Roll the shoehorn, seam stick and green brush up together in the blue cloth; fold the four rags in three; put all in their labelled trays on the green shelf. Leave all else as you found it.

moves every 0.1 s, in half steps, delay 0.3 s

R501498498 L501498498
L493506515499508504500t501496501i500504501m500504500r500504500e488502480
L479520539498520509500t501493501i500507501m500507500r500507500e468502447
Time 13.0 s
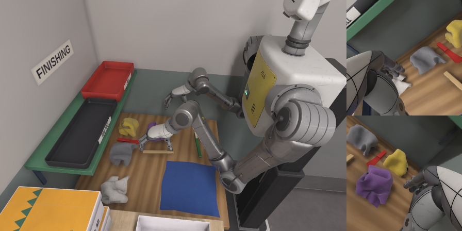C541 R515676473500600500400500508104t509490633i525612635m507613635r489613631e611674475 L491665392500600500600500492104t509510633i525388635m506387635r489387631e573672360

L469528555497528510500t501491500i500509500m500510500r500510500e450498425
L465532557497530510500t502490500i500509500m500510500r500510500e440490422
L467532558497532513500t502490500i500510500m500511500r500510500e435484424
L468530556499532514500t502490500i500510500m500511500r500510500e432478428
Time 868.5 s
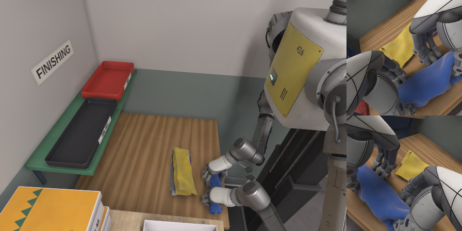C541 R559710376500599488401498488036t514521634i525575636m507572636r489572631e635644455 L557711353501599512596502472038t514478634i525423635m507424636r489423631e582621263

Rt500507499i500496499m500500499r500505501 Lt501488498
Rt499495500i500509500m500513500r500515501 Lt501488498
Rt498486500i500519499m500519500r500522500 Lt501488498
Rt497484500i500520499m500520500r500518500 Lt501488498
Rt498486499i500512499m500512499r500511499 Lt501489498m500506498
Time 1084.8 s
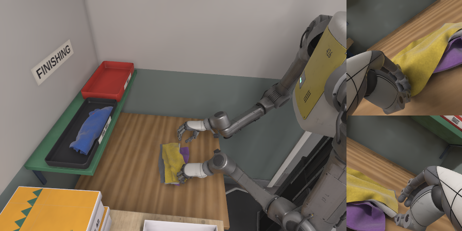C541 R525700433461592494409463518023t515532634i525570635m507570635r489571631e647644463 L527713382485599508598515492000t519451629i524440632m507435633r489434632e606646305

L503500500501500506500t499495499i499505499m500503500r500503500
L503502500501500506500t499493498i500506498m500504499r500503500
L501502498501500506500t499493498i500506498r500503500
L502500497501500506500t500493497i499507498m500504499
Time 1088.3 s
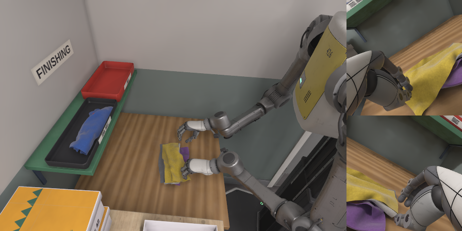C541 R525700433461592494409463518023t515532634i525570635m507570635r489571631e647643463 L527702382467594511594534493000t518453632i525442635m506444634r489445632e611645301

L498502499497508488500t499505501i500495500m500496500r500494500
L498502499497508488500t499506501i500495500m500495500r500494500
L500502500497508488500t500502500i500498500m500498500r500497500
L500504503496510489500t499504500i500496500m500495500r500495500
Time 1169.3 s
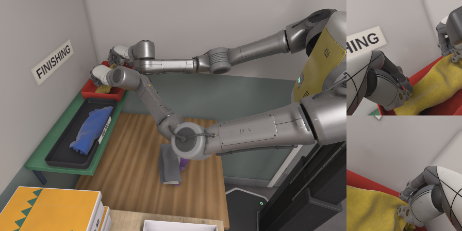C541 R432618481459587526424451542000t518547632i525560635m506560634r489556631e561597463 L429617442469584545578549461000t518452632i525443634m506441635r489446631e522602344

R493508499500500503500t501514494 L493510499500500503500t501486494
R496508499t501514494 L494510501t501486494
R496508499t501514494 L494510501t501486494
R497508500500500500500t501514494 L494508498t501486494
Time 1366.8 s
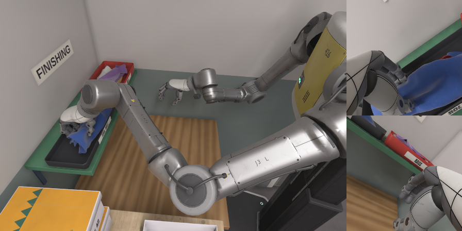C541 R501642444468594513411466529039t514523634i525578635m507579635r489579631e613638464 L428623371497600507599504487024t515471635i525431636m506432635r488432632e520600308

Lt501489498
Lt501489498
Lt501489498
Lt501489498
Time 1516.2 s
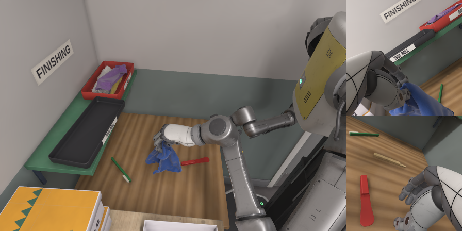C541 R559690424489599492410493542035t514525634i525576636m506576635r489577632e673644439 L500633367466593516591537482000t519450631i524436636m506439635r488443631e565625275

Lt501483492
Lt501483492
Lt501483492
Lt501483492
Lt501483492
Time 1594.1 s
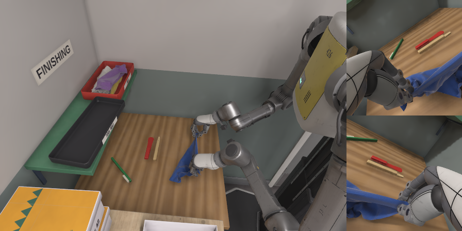C541 R543690433487599494407490535000t519549631i526561636m507559635r489555632e654644461 L537690379492599511598510485000t517459635i526445636m507446635r488449632e592639286

R475446503t501519491 L476444501501500506500t504468486e472494501
R478444503502502504500t501519491 L477446500501500506500t504468485
R479444504502502504500t501519491 L479446501499500504500t504468485
R480444502503504505500t501519491 L482446501499500504500t504468485
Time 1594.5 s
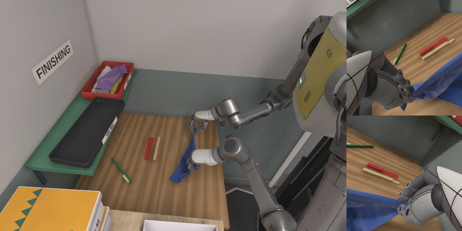C541 R539683433485599495408487536000t519549631i526561636m507559635r489555632e651644460 L534683380490599511598512486000t517458635i526445636m507446635r488449632e589639286

R480446502t501519491e464500500 L482444501501500506500t504468485
R480446502503504502500t501519491e463500504 L482446501501500506500t504468485
R482446504503504502500t501519491 L482446501499500504500t504468486
R482446504502502504500t501519491 L484446500499500504500t504468486e470496509
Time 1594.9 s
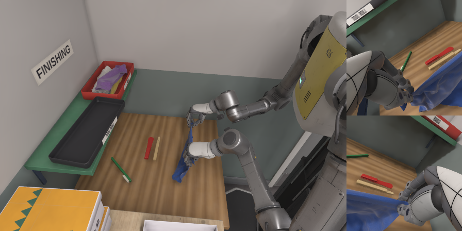C541 R533670433482598497409484538000t519549631i526561636m507559635r489555632e645645459 L528670380486598512598516486000t517458635i526445636m507446635r488449632e585638287

R483444502502502504500t501519491 L484446500499500504500t504468485
R485444503t501519491 L486448499499500504500t504468485
R486446502503504502500t501519491 L486446502499500504500t504468485
R486446502t501519491 L486446502499500504500t504468485
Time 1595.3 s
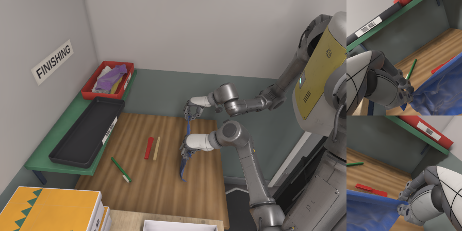C541 R529659434479598499410481539000t519549631i526561636m507559635r489555632e638645460 L524659380483598512597519486000t517458635i526445636m507446635r488449632e580638288

R486446502502502504500t501519491 L487446500499500504500t504468486e467494512
R488446503502502504500t501519491 L488448499500500503500t504468486e466492511
R490450503502502504500t501519491 L490450500500500503500t504468485
R493466502t501519491 L494468501500500503500t504468485
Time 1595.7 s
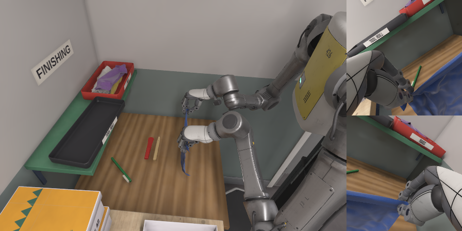C541 R526650434478598501411480541000t519549631i526561636m507559635r489555632e631644458 L521649381480597512597521486000t517458635i526445636m507446635r488449632e575638291

Rt501519491 Lt504468485
Rt501519491 L503498500t504468485
Rt501519491 Lt504468486
Rt501519491 Lt504468486
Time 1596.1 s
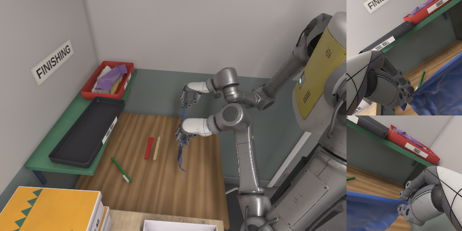C541 R523640434476597502412477541000t519549631i526561636m507559635r489555632e624643457 L518640381478597512596524486000t517458635i526445636m507446635r488449632e569636294

Rt501519491 Lt504468485
R502500501500502500500t501519491 Lt504468485
Rt501519491 Lt504468485
Rt501519491 Lt504468485
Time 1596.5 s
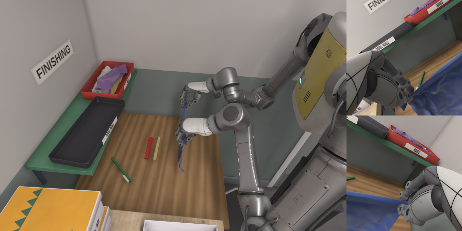C541 R523640434476597502412477541000t519549631i526561636m507559635r489555632e624643457 L518640381478597512596524486000t517458635i526445636m507446635r488449632e569636294

Rt501519491 Lt504468486
Rt501519491 Lt504468486
Rt501519491 Lt504468485
Rt501519491 Lt504468485
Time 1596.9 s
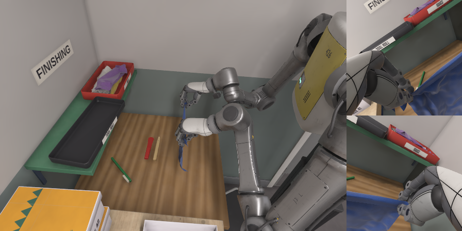C541 R523640434476597502412477542000t519549631i526561636m507559635r489555632e624643457 L518640381478597512596524486000t517458635i526445636m507446635r488449632e569636294

Rt501519491 Lt504468485
Rt501519491 Lt504468485
Rt501519491 Lt504468486
Rt501519491 Lt504468486
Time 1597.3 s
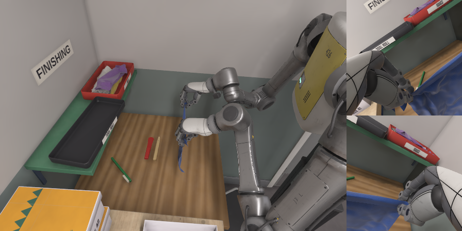C541 R523640434476597502412477542000t519549631i526561636m507559635r489555632e624643457 L518640381478597512596524486000t517458635i526445636m507446635r488449632e569636294

Rt501519491 Lt504468485
Rt501519491 Lt504468485
Rt501519491 Lt504468485
Rt501519491 Lt504468485
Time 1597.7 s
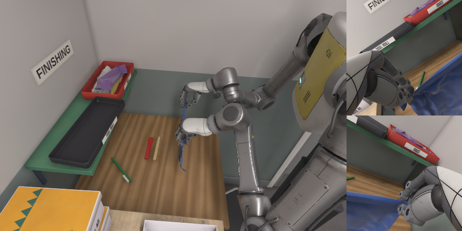C541 R523640434476597502412477542000t519549631i526561636m507559635r489555632e624643457 L518640381478597512596524486000t517458635i526445636m507446635r488449632e569636294

Rt501519491 Lt504468486
Rt501519491 Lt504468486
Rt501519491 Lt504468485
Rt501519491 Lt504468485
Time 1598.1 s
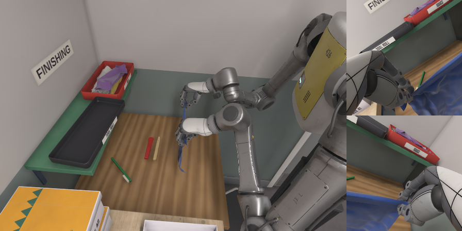C541 R523640434476597502412477542000t519549631i526561636m507559635r489555632e624643457 L518640381478597512596524486000t517458635i526445636m507446635r488449632e569636294

Rt501519491 Lt504468485
Rt501519491 Lt504468485
Rt501519491 Lt504468486
Rt501519491 Lt504468486
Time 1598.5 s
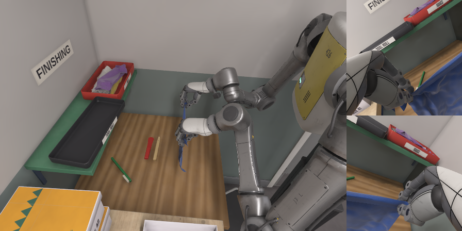C541 R523640434476597502412477542000t519549631i526561636m507559635r489555632e624643457 L518640381478597512596524486000t517458635i526445636m507446635r488449632e569636294

Rt501519491 Lt504468485
Rt501519491 Lt504468485
Rt501519491 Lt504468485
Rt501519491 Lt504468485
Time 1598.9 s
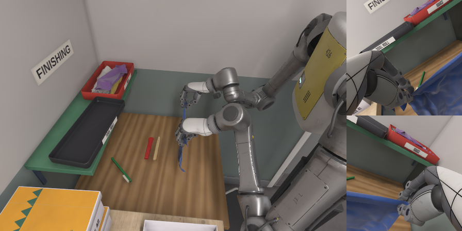C541 R523640434476597502412477542000t519549631i526561636m507559635r489555632e624643457 L518640381478597512596524486000t517458635i526445636m507446635r488449632e569636294

Rt501519491 Lt504468486
Rt501519491 Lt504468486
Rt501519491 Lt504468485
Rt501519491 Lt504468485
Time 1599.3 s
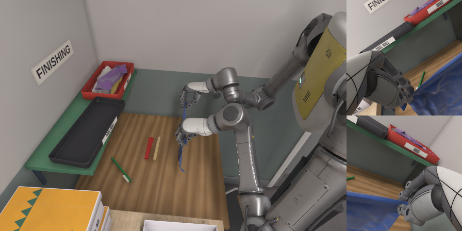C541 R523640434476597502412477542000t519549631i526561636m507559635r489555632e624643457 L518640381478597512596524486000t517458635i526445636m507446635r488449632e569636294

Rt501519491 Lt504468485
Rt501519491 Lt504468485
Rt501519491 Lt504468486
Rt501519491 Lt504468486
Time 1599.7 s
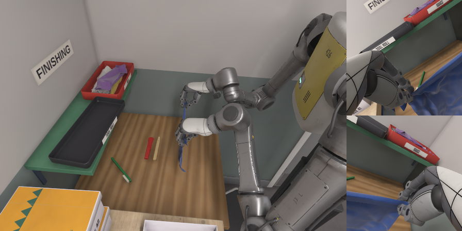C541 R523640434476597502412477542000t519549631i526561636m507559635r489555632e624643457 L518640381478597512596524486000t517458635i526445636m507446635r488449632e569636294

Rt501519491 Lt504468485
Rt501519491 Lt504468485
Rt501519491 Lt504468485
Rt501519491 Lt504468485
Rt501519491 Lt504468486
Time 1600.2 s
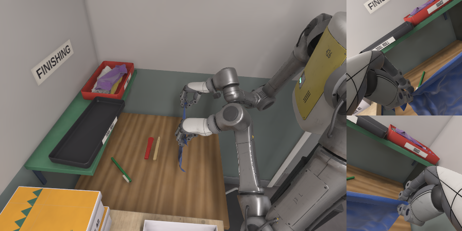C541 R523640434476597502412477542000t519549631i526561636m507559635r489555632e624643457 L518640381478597512596524486000t517458635i526445636m507446635r488449632e569636294

Rt501519491 Lt504468486
Rt501519491 Lt504468485
Rt501519491 Lt504468485
Rt501519491 Lt504468485
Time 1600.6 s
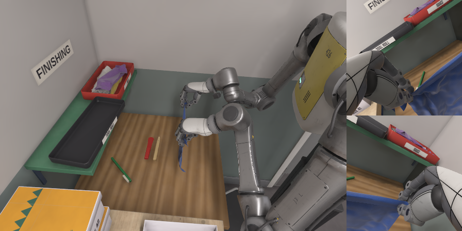C541 R523640434476597502412477542000t519549631i526561636m507559635r489555632e624643457 L518640381478597512596524486000t517458635i526445636m507446635r488449632e569636294

Rt501519491 Lt504468485
Rt501519491 Lt504468486
Rt501519491 Lt504468486
Rt501519491 Lt504468485
Rt501519491 Lt504468485
Rt501519491 Lt504468485
Rt501519491 Lt504468485
Rt501519491 Lt504468486
Rt501519491 Lt504468486
Rt501519491 Lt504468485
Rt501519491 Lt504468485
Rt501519491 Lt504468485
Rt501519491 Lt504468485
Rt501519491 Lt504468486
Rt501519491 Lt504468486
Rt501519491 Lt504468485
Rt501519491 Lt504468485
Rt501519491 Lt504468485
Rt501519491 Lt504468485
Rt501519491 Lt504468486
Rt501519491 Lt504468486
Rt501519491 Lt504468485
Rt501519491 Lt504468485
Rt501519491 Lt504468485
Rt501519491 Lt504468485
Rt501519491 Lt504468486
Rt501519491 Lt504468486
Rt501519491 Lt504468485
Rt501519491 Lt504468485
R505498504t501519491e500496510 L506500499t504468485
R521502512500502497500t501519491 L521502509500500497500t504468485
R539504521499504494500t501519491 L541504519499500494500t504468486
R551506525499504494500t501519491 L553506524498500493500t504468486
R554508525498504493500t501519491 L554508522498500493500t504468485
R551510522499506492500t501519491 L551508520499500494500t504468485e516514525
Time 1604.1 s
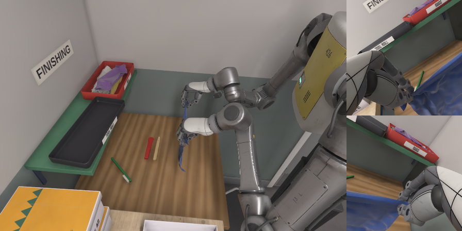C541 R526640435477597502412478543000t519549631i526561636m507559635r489555632e625643458 L521640382479597512596522486000t517458635i526445636m507446635r488449632e570637295

R548510517499506492500t501519491 L549510516499500492500t504468485
R547510512499506492500t501519491 L545510510499500492500t504468485
R545510508499506492500t501519491 L545508505499500492500t504468485e540514517
R549510503t501519491 L548510500t504468486e562518516
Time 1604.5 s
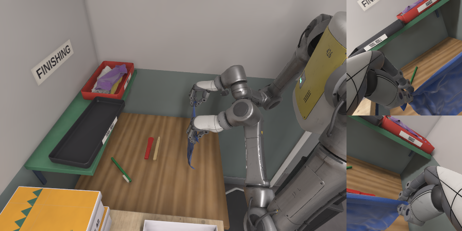C541 R536642440482598501413483546000t519549631i526561636m507559635r489555632e633644459 L531642387483598511597518486000t517458635i526445636m507446635r488449632e574640301

R550508498499504494500t501519491 L551510497499502494500t504468486e574520515
R552510498499506494500t501519491e535502497 L554510497499502494500t504468485e580518515
R551510497499506494500t501519491 L552510495499500494500t504468485e583514514
R547512496499506494500t501519491 L548512494499500494500t504468485e583510512
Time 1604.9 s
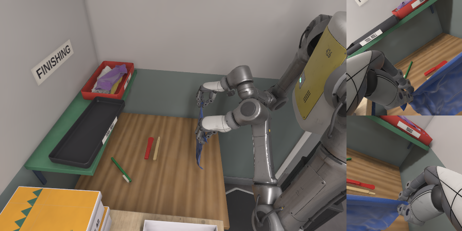C541 R546644441486599501413487548000t519549631i526561636m507559635r489555632e641645459 L541644388488599511598513486000t517458635i526445636m507446635r488449632e582643305

R544514496499506494500t501519491 L543514493499500494500t504468485e565504505
R532512498499506494500t501519491 L534514496t504468486
R521514499499504494500t501519491 L522514497498500496500t504468486
R511516499t501519491 L512516497t504468485
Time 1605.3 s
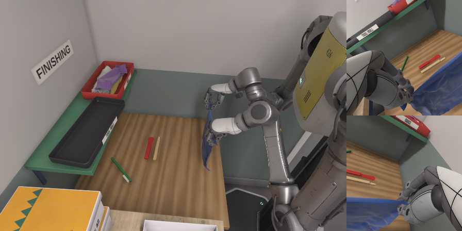C541 R555646440489599501415490551000t519549631i526561636m507559635r489555632e649645457 L550646387492599511598510485000t517458635i526445636m507446635r488449632e599646308

R504518501t501519491 L504518498500500497500t504468485
R502518501t501519491 L501518498t504468485
R500518500t501519491 L501518498t504468485
R500520500t501519491 L500520497t504468486
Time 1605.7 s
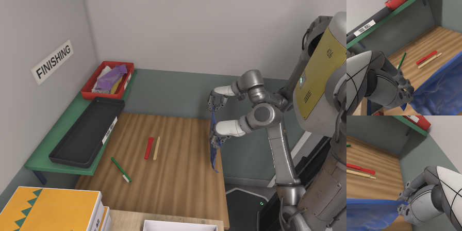C541 R559650440492600500416494554000t519549631i526561636m507559635r489555632e653645456 L555649387495599510599507485000t517458635i526445636m507446635r488449632e605647307

R500522500t501519491 L500522497t504468486
R496524502t501519491 L495524496t504468485
R490524503500498500500t501519491 L491524498t504468485
R483524502499496502500t501519491 L484526500t504468485e488496486
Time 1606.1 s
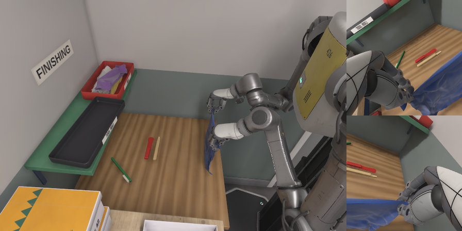C541 R559653440493600500416494554000t519549631i526561636m507559635r489555632e656645456 L554653387495599510599506485000t517458635i526445636m507446635r488449632e606646305

R479526504499494502500t501519491 L479526501t504468485e484496485
R475526503499496502500t501519491 L474526500t504468486e484498488
R472528503498496503500t501519491 L473528499t504468486e485498490
R472528503498496503500t501519491 L471528498t504468485e485498490
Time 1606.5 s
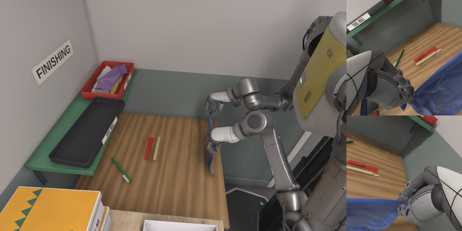C541 R556659440492600500415494552000t519549631i526561636m507559635r489555632e657644457 L551659387495599510599506485000t517458635i526445636m507446635r488449632e605646302

R472528503499494502500t501519491 L472528501t504468485e483498492
R472528503t501519491 L472528501502498501500t504468485e485498496
R471528505499496502500t501519491 L472530501499496502500t504468485
R469528504499496502500t501519491 L472530501499496502500t504468486
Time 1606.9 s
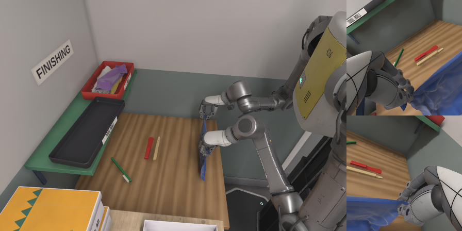C541 R550665440492600498413494549000t519549631i526561636m507559635r489555632e654644459 L545664387495599510599506485000t517458635i526445636m507446635r488449632e602645301

R468530505502496501500t501519491e477498513 L469530501499496502500t504468486
R469530504502496501500t501519491 L467532500499496502500t504468485
R469530504t501519491 L467532500t504468485
R466530504500498500500t501519491 L469532501500496500500t504468485
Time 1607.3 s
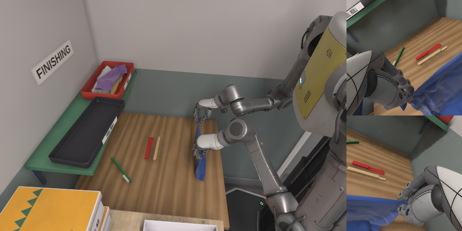C541 R543671441492600497412494546000t519549631i526561636m507559635r489555632e651644461 L539671388495599509599506488000t517458635i526445636m507446635r488449632e599645301

R466532504500496500500t501519491 L467532500497496500500t504468485
R466532504t501519491 L467532500497496500500t504468486
R469532504500496503500t501519491 L469532501499496502500t504468486e477500507
R469530504500496503500t501519491 L469532501499496502500t504468485
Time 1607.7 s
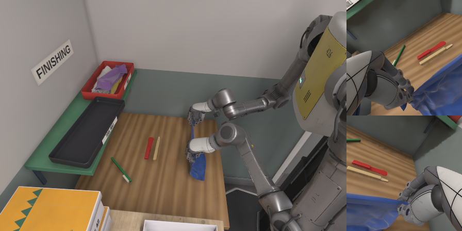C541 R537677441492600497411494544000t519549631i526561636m507559635r489555632e645644462 L532676388495599509599506490000t517458635i526445636m507446635r488449632e596645302

R471530505499496502500t501519491 L469532501499496502500t504468485
R471530505499496502500t501519491 L470532499500496500500t504468485
R469532504498496503500t501519491e475496506 L472532501502496501500t504468485
R469532504t501519491e475494506 L470532502500496503500t504468486
